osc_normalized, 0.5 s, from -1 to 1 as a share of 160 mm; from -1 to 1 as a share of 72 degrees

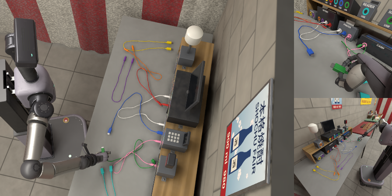R 329 -326 48, 10 46 -88, 98 -19 1, 6, tips 13 26 90, 17 50 93, 5 38 52, -9 37 47. Base. Camera 357 -803 1816, 15 40 -91, 98 -21 7

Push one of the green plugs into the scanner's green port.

[0.051, -0.029, 0.025, -0.002, 0.002, -0.411, 1.00, 0.000, 0.000, 0.000, 0.000, 0.000, 0.000, 0.000, 0.000, 0.000, 0.000, 0.000, 0.000, 0.000, 0.000, 0.000]
